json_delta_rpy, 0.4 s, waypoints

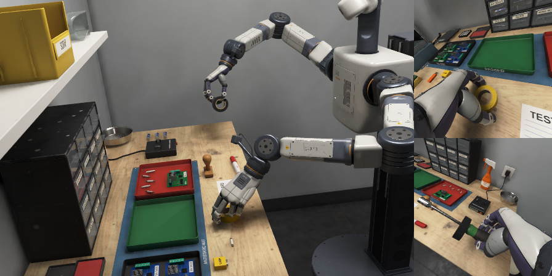R 569 -210 165, 0 40 -92, 100 4 2, 24, tips 15 26 124, 21 65 126, 4 67 125, -13 67 122, -27 62 109. L 652 378 19, 18 -25 -95, -81 -58 0, 78, tips 15 0 125, 24 -93 126, 6 -93 126, -10 -41 66, -21 -39 60. Base. Camera 798 1356 684, -10 -91 -40, -98 15 -9

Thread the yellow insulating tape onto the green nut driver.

{"right": {"position": {"x": 0.4, "y": -1.0, "z": 0.2}, "rotation": {"roll": -0.4, "pitch": 0.2, "yaw": -0.3}, "grip": 0.10, "thumb": {"thumb_x": -0.2, "thumb_y": 27.8, "thumb_z": -9.9}, "index": {"index_x": -0.5, "index_y": -15.8, "index_z": -5.2}, "middle": {"middle_x": 0.6, "middle_y": -10.9, "middle_z": -4.0}, "ring": {"ring_x": 0.6, "ring_y": -2.6, "ring_z": -0.8}, "little": {"little_x": 0.0, "little_y": -0.1, "little_z": 0.0}}, "left": {"position": {"x": -0.1, "y": 0.1, "z": 0.5}, "rotation": {"roll": -0.5, "pitch": 0.0, "yaw": 0.5}, "grip": 0.58, "thumb": {"thumb_x": 0.1, "thumb_y": -12.7, "thumb_z": -0.4}, "index": {"index_x": 0.0, "index_y": 15.1, "index_z": 0.0}, "middle": {"middle_x": 0.0, "middle_y": 13.3, "middle_z": -1.3}, "ring": {"ring_x": -0.1, "ring_y": -0.1, "ring_z": -0.6}, "little": {"little_x": -0.4, "little_y": 0.0, "little_z": 0.0}}}
